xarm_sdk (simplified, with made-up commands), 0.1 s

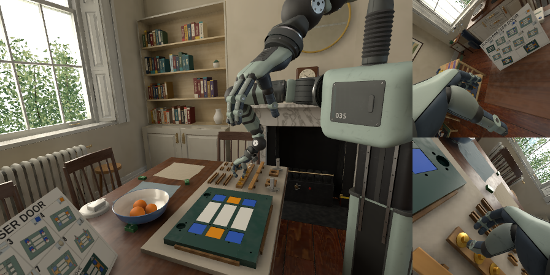R 201 -501 79, 1 0 -100, 65 -76 1, 21, tips 13 23 105, 20 56 105, 5 56 105, -8 34 56. L 553 70 484, 0 0 -100, -100 0 0, 81, tips 13 10 103, 18 -89 104, 3 -89 105, -11 -90 102. Base. Camera 802 386 539, -42 -88 -23, -90 44 -6
right.set_servo_cartesian([201.4, -500.5, 78.8, 179.5, -0.2, 40.3])
right.set_gripper_position(222)
right.move_thumb(12.8, 22.7, 104.6)
right.move_index(20.4, 56.5, 104.9)
right.move_middle(5.3, 56.2, 104.9)
right.move_ring(-8.4, 33.8, 55.5)
left.set_servo_cartesian([553.4, 70.2, 484.2, 179.9, 0.1, -90.0])
left.set_gripper_position(850)
left.move_thumb(12.6, 10.3, 103.3)
left.move_index(17.8, -89.0, 104.3)
left.move_middle(3.4, -89.5, 105.3)
left.move_ring(-10.6, -90.1, 102.1)
base.move(0.0, 0.0, 0.0)

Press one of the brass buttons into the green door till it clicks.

right.set_servo_cartesian([202.5, -499.1, 64.9, 180.2, 0.2, 40.8])
right.set_gripper_position(223)
right.move_thumb(13.0, 22.5, 104.6)
right.move_middle(5.3, 56.3, 104.9)
right.move_ring(-8.3, 33.9, 55.0)
left.set_servo_cartesian([553.5, 70.6, 484.2, 179.9, 0.0, -90.0])
base.move(-0.1, 0.0, 0.0)
